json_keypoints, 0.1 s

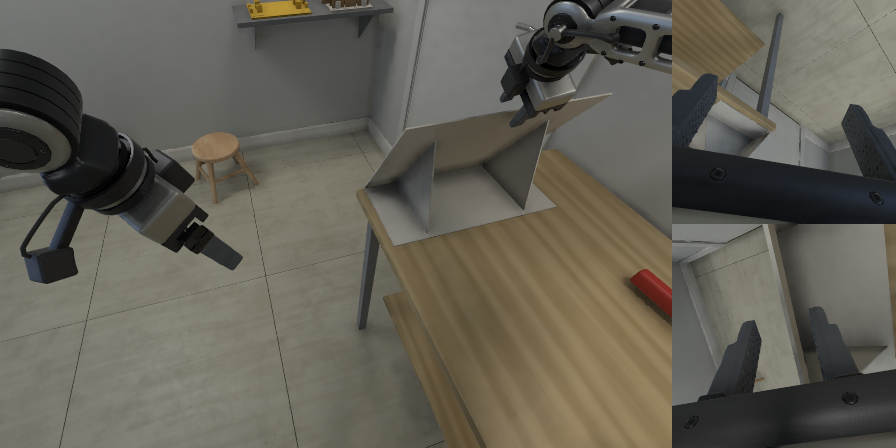R 649 -310 266, 51 -14 -85, -85 -24 -47, 40. L 371 166 251, 27 -20 -94, 61 79 0, 100. Base. Head 0 49. Camera 118 0 561, 66 0 -75, 0 -100 0
{"right": {"points": [588.1, -293.0, 368.4, 674.3, -302.8, 280.3, 623.3, -317.1, 252.4]}, "left": {"points": [338.9, 190.2, 364.1, 407.4, 213.2, 251.1, 334.4, 118.0, 251.1]}, "base": [0.0, 0.0, 0.000], "head": [0.000, 0.849]}

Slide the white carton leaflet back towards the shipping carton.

{"right": {"points": [599.6, -297.7, 348.5, 681.8, -307.8, 258.1, 639.5, -320.2, 234.8]}, "left": {"points": [338.6, 190.0, 364.2, 407.1, 213.0, 251.2, 334.1, 117.8, 251.3]}, "base": [0.1, 0.0, 0.000]}
